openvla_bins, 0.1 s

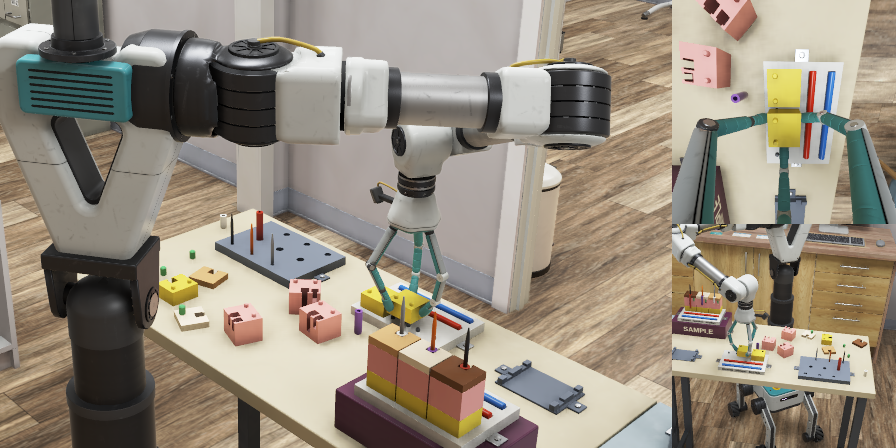R 120 131 1735, -3 90 43, 96 -9 25, 50, tips 0 -31 199, 27 16 199, -26 15 199. Base. Camera 902, 3 -90 -42

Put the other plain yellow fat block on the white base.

127 129 129 129 129 129 51 128 128 128 128 128 128 128 128 128 128 128 128
